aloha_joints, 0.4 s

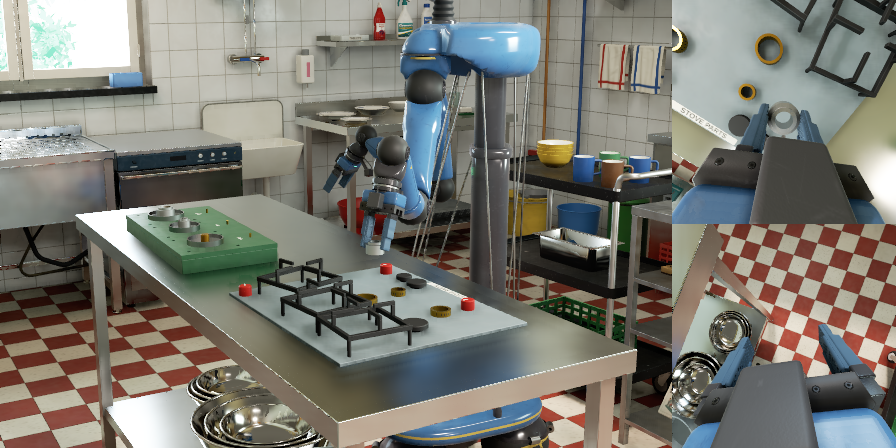R joints 26 -14 140 0 -91 0, 396 -368 35, 51 -25 -82, -43 -90 0, 94. L joints 81 31 102 7 -112 -16, 189 759 112, 17 33 -93, 88 -48 -1, 43. Torso joints 610. Base. Camera 64 2862 650, 10 -97 -23, -99 -10 -1
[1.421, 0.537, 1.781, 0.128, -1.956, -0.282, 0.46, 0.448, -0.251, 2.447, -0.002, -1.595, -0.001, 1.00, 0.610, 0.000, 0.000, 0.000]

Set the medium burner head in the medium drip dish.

[1.204, 0.492, 1.860, 0.040, -1.971, -0.094, 0.35, 0.450, -0.251, 2.447, 0.000, -1.594, -0.001, 1.00, 0.610, 0.000, 0.000, 0.000]
